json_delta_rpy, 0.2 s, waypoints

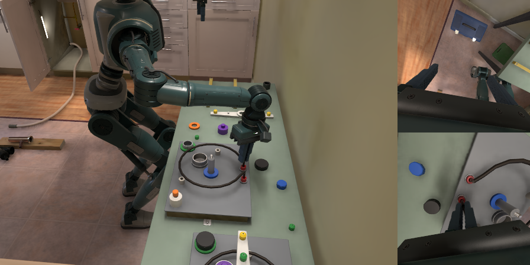R 366 -574 86, -13 -5 -99, -92 -36 14, 7. L 387 402 249, 0 0 -100, 0 -100 0, 110. Base. Camera 109 -1303 741, 12 80 -59, 99 -15 0

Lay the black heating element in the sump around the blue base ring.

{"right": {"position": {"x": 0.1, "y": 0.0, "z": -3.5}, "rotation": {"roll": 0.0, "pitch": 0.2, "yaw": 0.0}, "grip": 0.00}, "left": {"position": {"x": -0.1, "y": 0.1, "z": 0.0}}, "base": {"forward": 0.1, "left": 0.2, "turn_left": 0.0}}
